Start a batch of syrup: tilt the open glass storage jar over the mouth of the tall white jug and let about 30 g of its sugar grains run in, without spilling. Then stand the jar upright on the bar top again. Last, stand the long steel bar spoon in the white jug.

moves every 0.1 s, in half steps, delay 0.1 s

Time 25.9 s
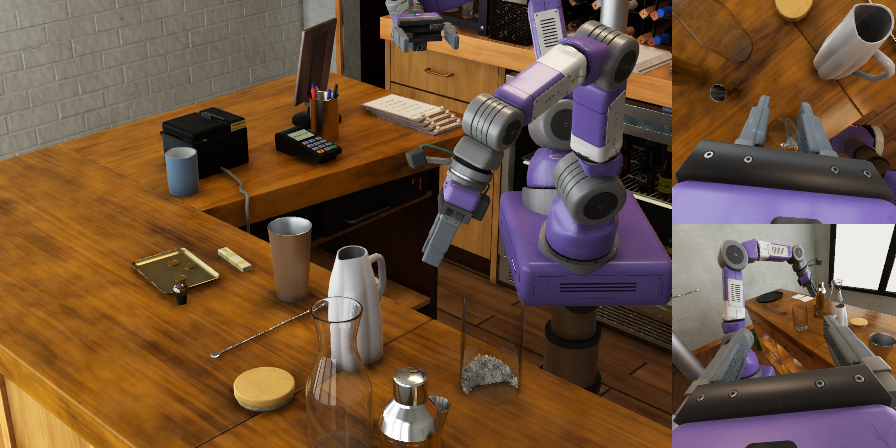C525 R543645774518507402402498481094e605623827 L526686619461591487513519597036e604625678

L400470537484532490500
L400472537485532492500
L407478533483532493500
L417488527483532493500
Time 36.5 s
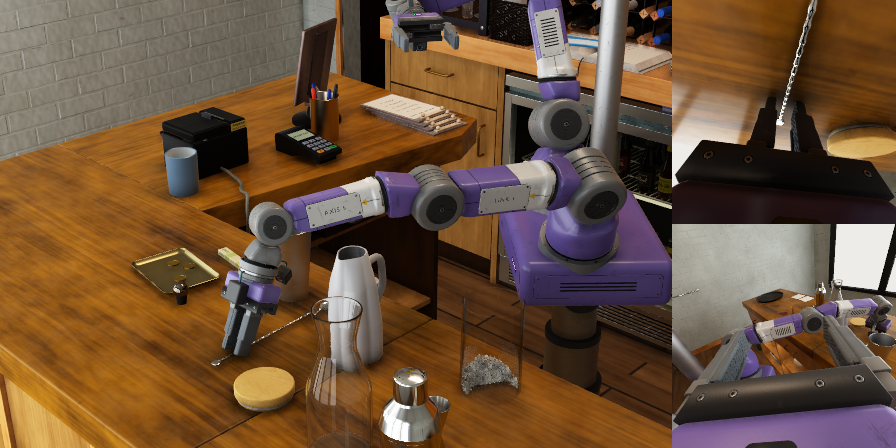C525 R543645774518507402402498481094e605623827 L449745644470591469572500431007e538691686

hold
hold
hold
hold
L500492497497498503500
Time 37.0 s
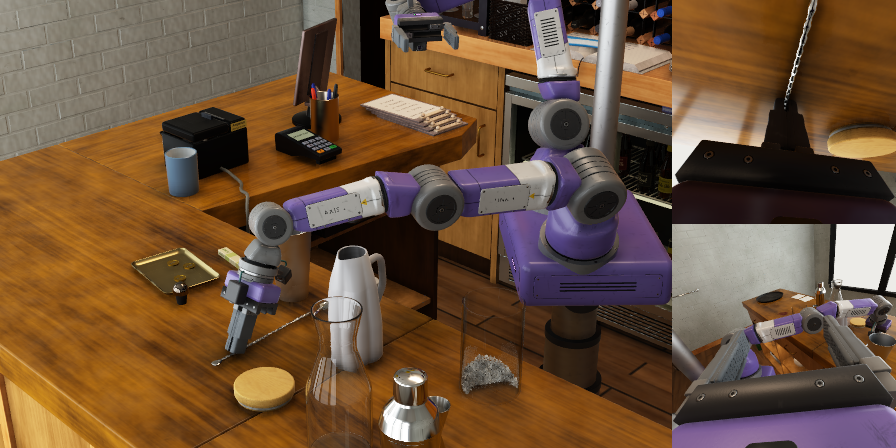C525 R543645774518507402402498481094e605623827 L449745645470590470572500430003e538691686

L505478496491498508500
L511456491485496513500
L521442490482492516500
L523434490479490518500
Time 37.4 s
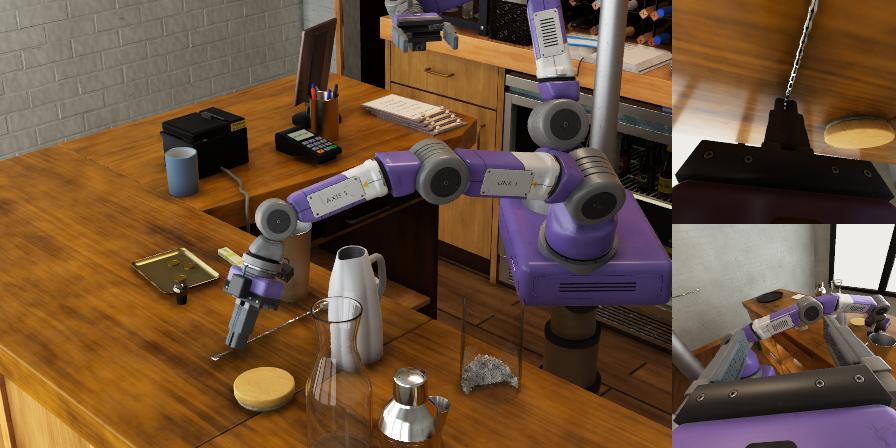C525 R543645774518507402402498481094e605623827 L450739643465585462574500432003e542670688

L526430490476490521500
L532424491473490521500
L537418494473488518500
L538412498472486517500
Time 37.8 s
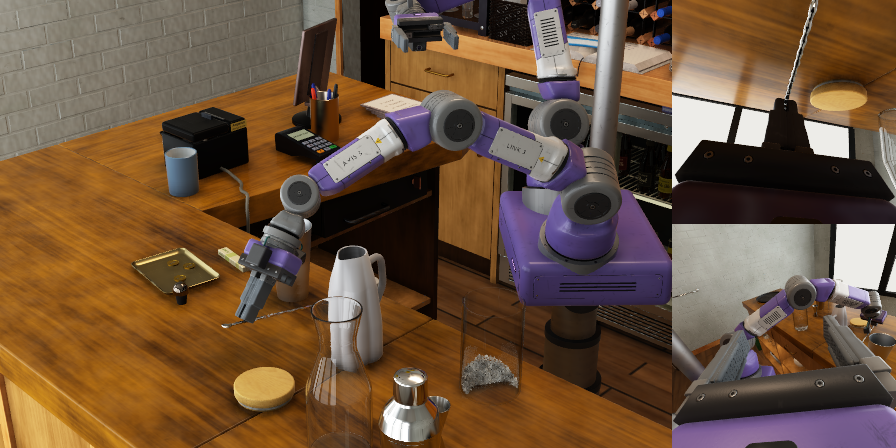C525 R543645774519507402402498481094e605623827 L456723641456570444578500438003e548652701

L537406502472486517500
L535402507471484512500
L535396509471482509500e525476571
L536394511471482509500
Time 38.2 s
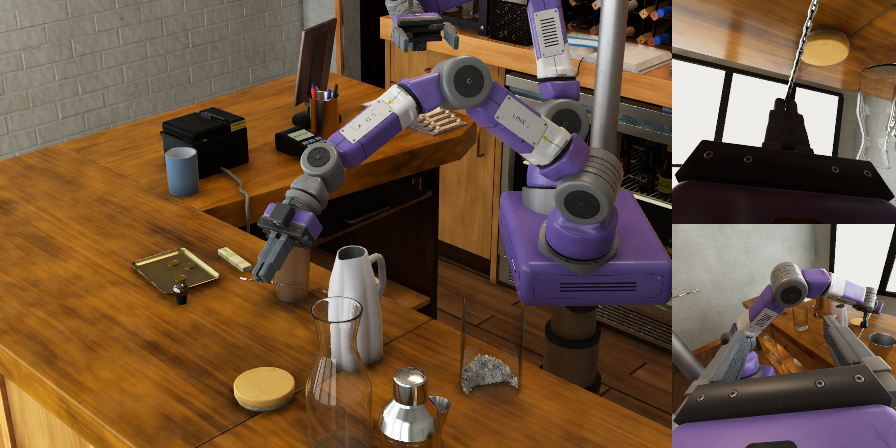C525 R543645774519507402402498481094e605623827 L464702642456552427585497447003e554645718

L537394512471482509500
L536394514471482509500
L536394514471482509500
L537394512470482508500
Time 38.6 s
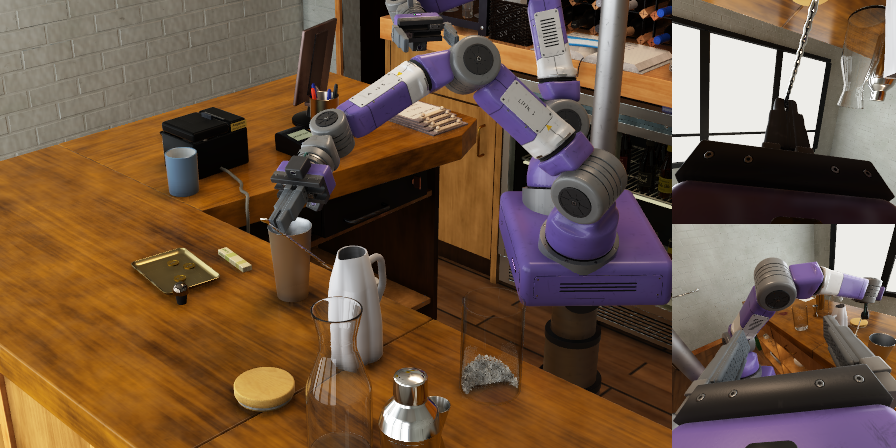C525 R543645774518507402402498481094e605623827 L472679645463532413591493459003e559642731

L541396507470484508500
L543398500470484511500
L544402493470482511500
L546406489470482511500
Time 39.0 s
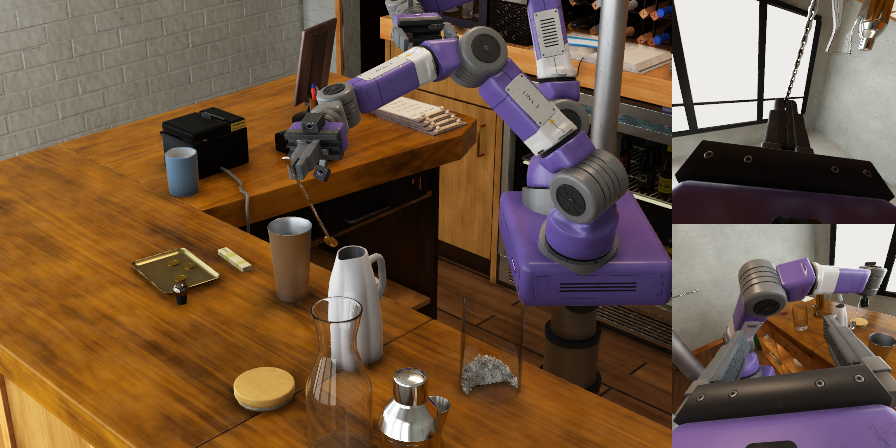C525 R543645774518507402402498481094e605623827 L481657646473509404596492472003e562642739

L548406485470482511500e502508517
L551412485468482509500
L551420485468482509500
L548444482471482509500
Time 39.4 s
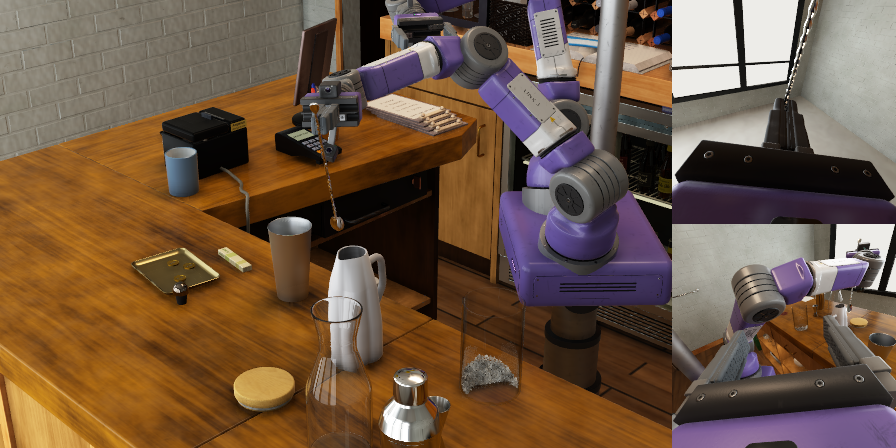C525 R543645774518507402402498481094e605623827 L492637643486485402599495486003e562645743

L544470480474484510500
L531490484477488507500
L522502489486492505500
L512506495494496502500
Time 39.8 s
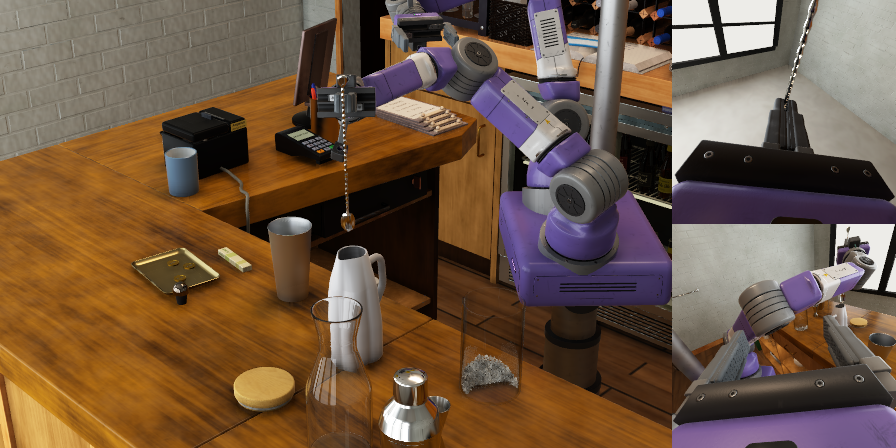C525 R543645774518507402402498481094e605623827 L500631639497467406600499497003e557652746

L504502499
hold
L500500500500500500500
L500502500
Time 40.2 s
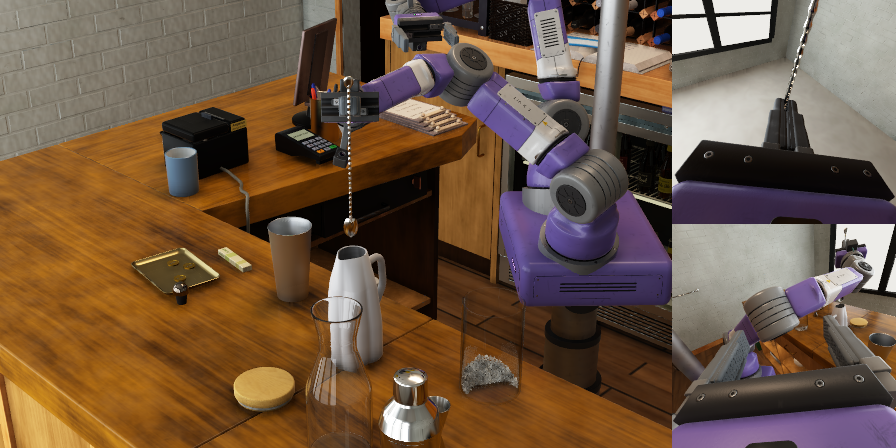C525 R543645774518507402402498481094e605623827 L501631639499466406600500498003e556653746

L500512500
L498524501
L500544503
L500562503
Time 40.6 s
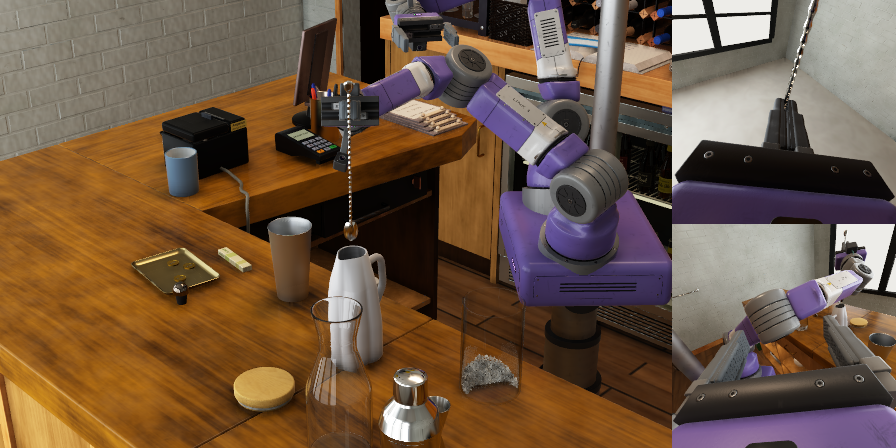C525 R543645774518507402402498481094e605623827 L501635639499466406600500498003e555655747

L500572503
L500580500
L502588499503500500500
L502596499506500500500
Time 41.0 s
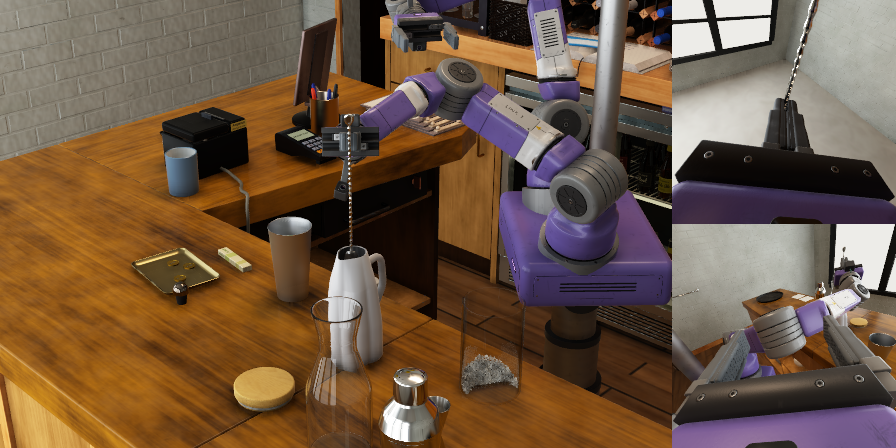C525 R543645774518507402402498481094e605623827 L501651639498466406600500498003e551665751

L500598500507500499500
L499598498507500499500e486534502
L499592498508498501500
L500584500508498501500
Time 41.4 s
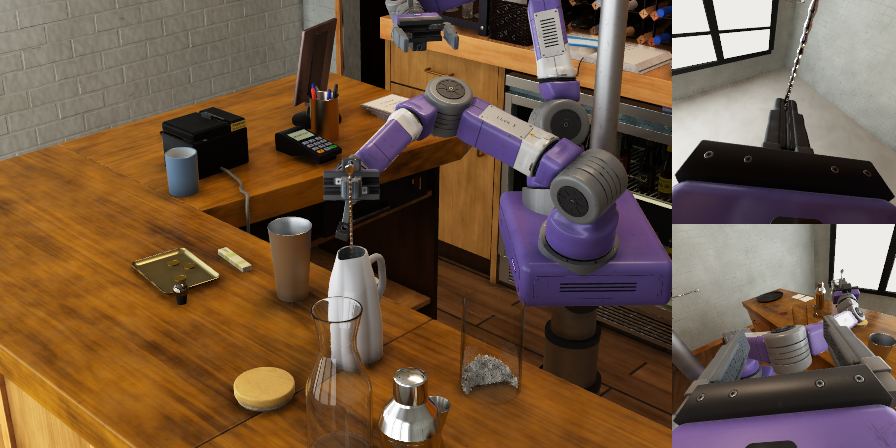C525 R543645774518507402402498481094e605623827 L501672639499470405600500498003e548673751

L500566500507500499500
L500548500504500499500
L500532500504500502500
L500518500503500500500
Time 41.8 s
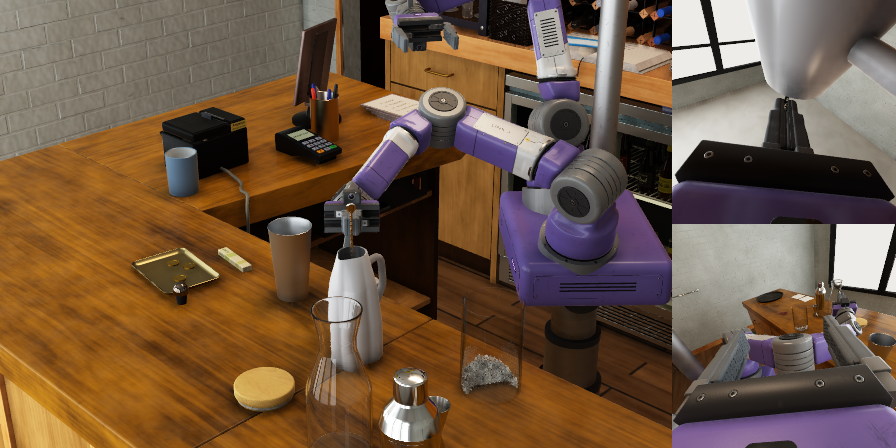C525 R543645774518507402402498481094e605623827 L501686639499474403600500499003e547678751

L500508500
hold
hold
hold
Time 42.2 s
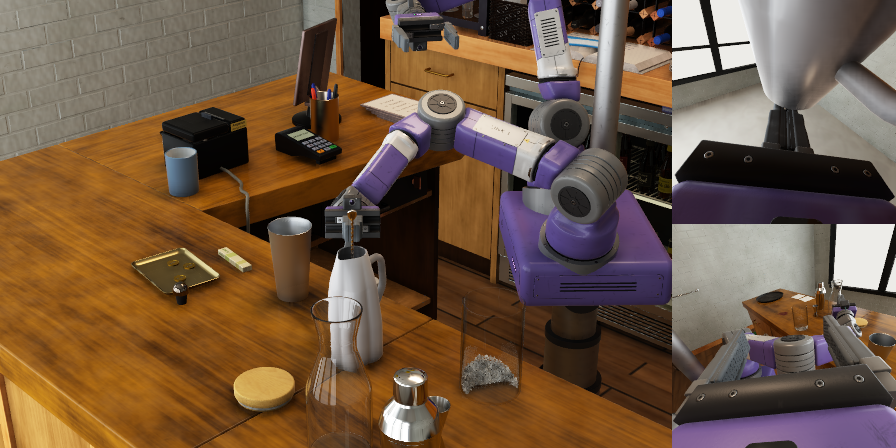C525 R543645774518507402402498481094e605623827 L502686639499474403600500499003e546678751

L499500498500500500500
hold
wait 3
L500500500500500500522
hold
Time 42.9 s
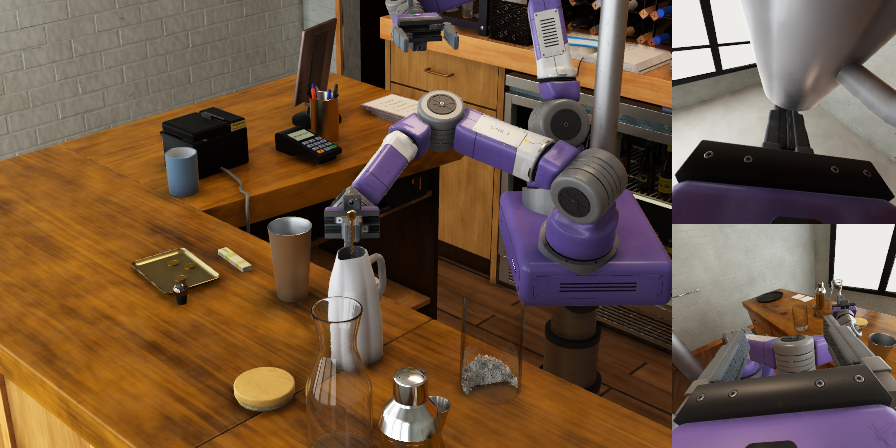C525 R543645774518507402402498481094e605623827 L501687639499474403600501499003e546678751

hold
hold
hold
hold
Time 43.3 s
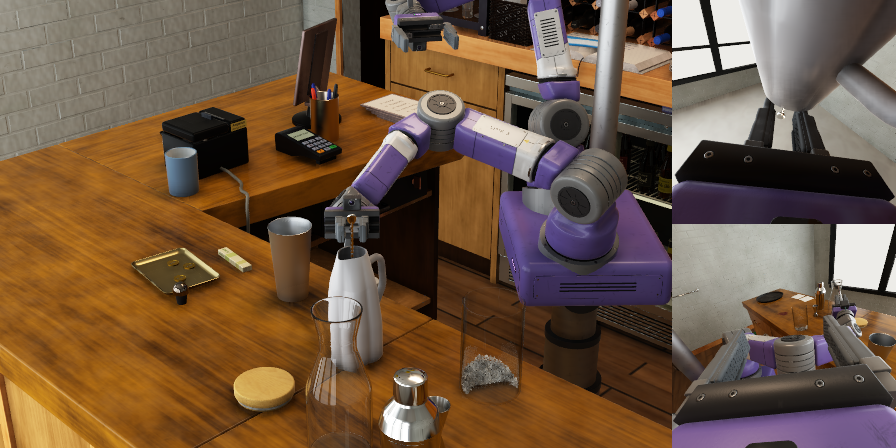C525 R543645774518507402402498481094e605623827 L501687639499474403600501499025e546678751

L500500506500500500517
L499500517502500499500
L499498533502502499509
L501492550
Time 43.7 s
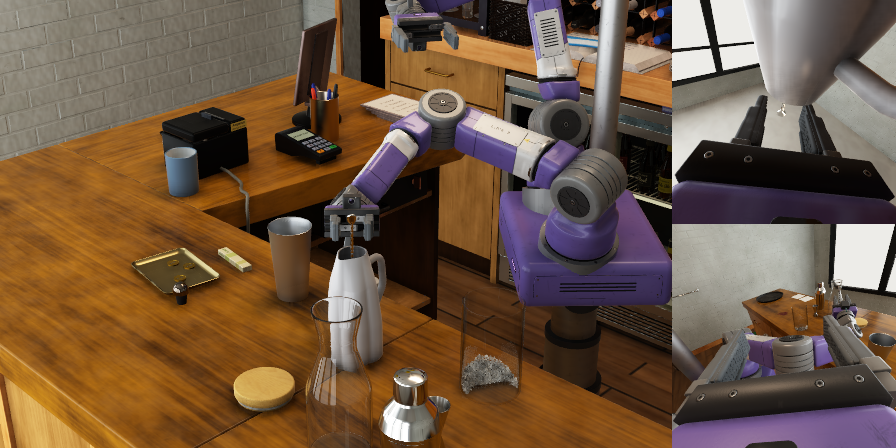C525 R543645774518507402402498481094e605623827 L501686643499475403600500499048e548677754

L501484562500500500506
L503472567
L501464565
L501456562
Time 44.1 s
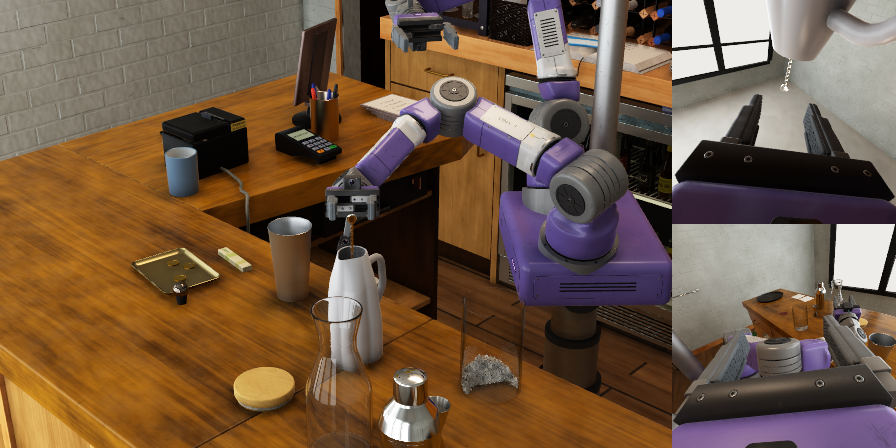C525 R543645774518507402402498481094e605623827 L502681656498475403600500498054e555672761

L499456554
L500466540
L501480523500500500503
L499492508
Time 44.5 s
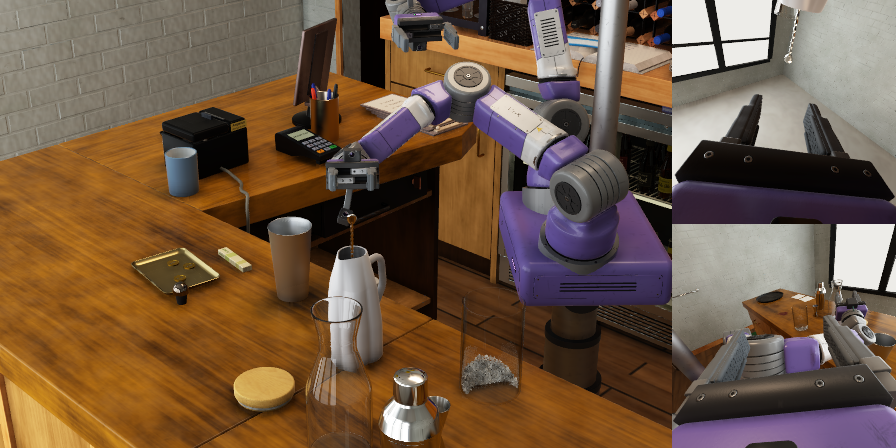C525 R543645774518507402402498481094e605623827 L502674666498475403600500498054e561667764

hold
hold
hold
hold
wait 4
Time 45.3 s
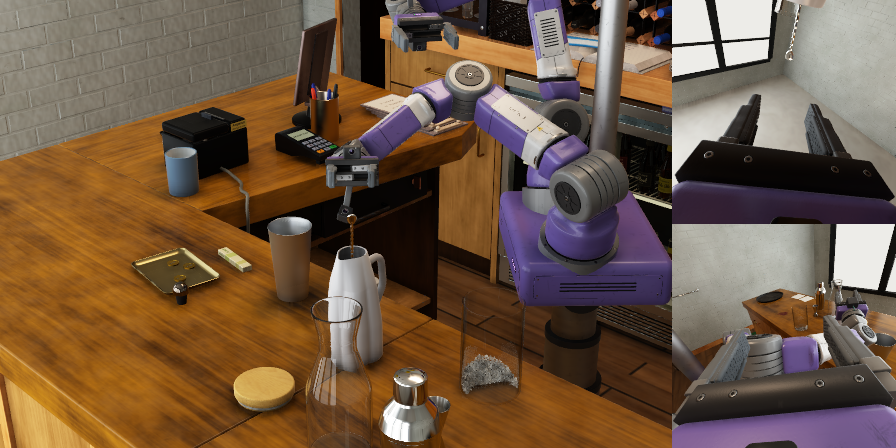C525 R543645774518507402402498481094e605623827 L502674666498475403600500498057e561667764

hold
hold
hold
hold
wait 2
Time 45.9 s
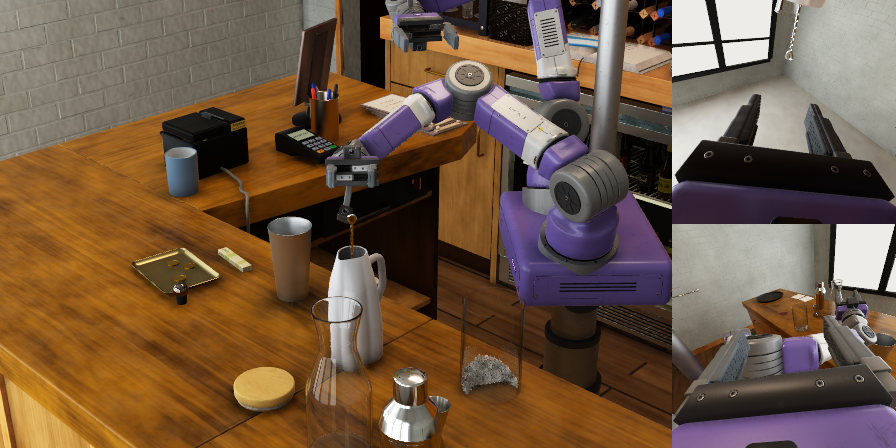C525 R543645774518507402402498481094e605623827 L502674666498475403600500498057e561667764

hold
hold
hold
hold
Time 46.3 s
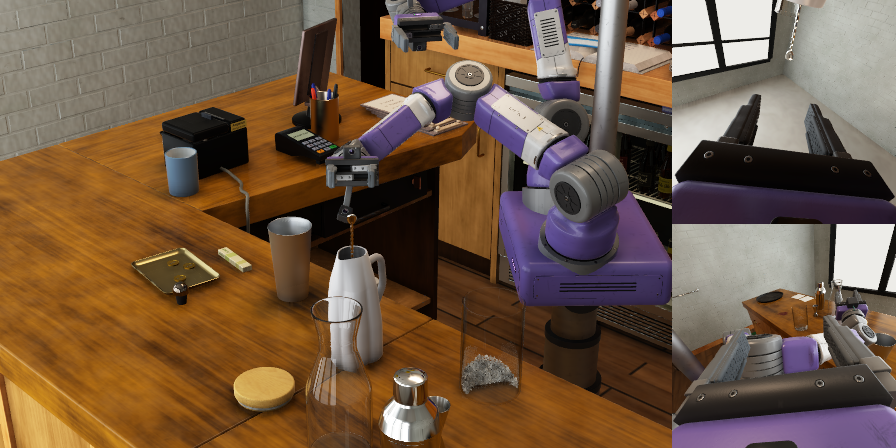C525 R543645774518507402402498481094e605623827 L502674666498475403600500498057e561667764

hold
hold
hold
hold
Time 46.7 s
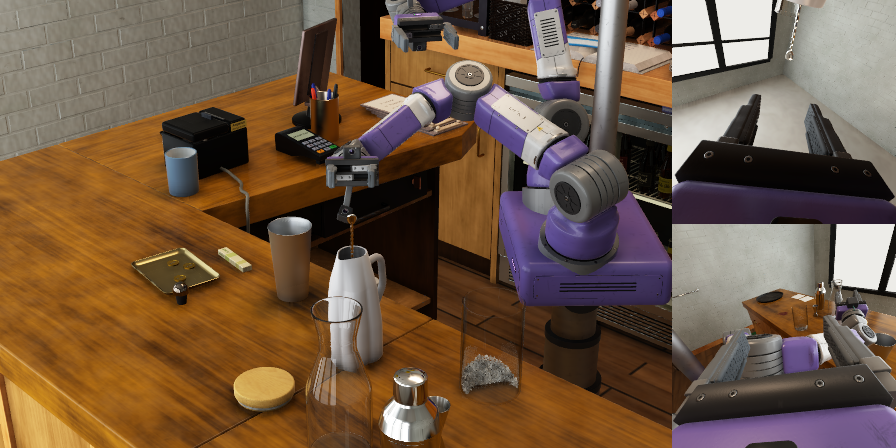C525 R543645774518507402402498481094e605623827 L502674666498475403600500498057e561667764

done
